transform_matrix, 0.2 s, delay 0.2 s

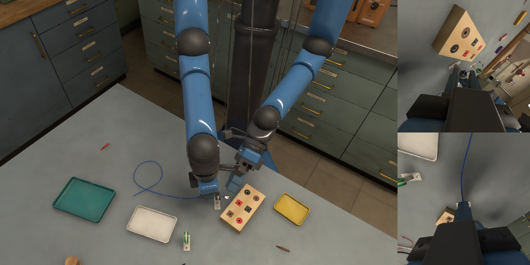R 562 -7 55, -4 8 -100, -91 -41 0, 0. L 522 51 63, 74 -25 -62, 67 21 71, 26. Base. Camera 965 81 826, -62 -18 -77, -28 96 0
right matrix: 0.412 -0.910 -0.035 0.562 -0.907 -0.414 0.081 -0.007 -0.088 -0.001 -0.996 0.055; gripper: 0.000
left matrix: 0.046 0.672 0.739 0.522 0.943 0.214 -0.254 0.051 -0.329 0.709 -0.624 0.063; gripper: 0.026
base: 0.000 0.000 0.000

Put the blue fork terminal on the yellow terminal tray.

left matrix: 0.046 0.672 0.739 0.532 0.943 0.215 -0.254 0.047 -0.329 0.709 -0.624 0.058
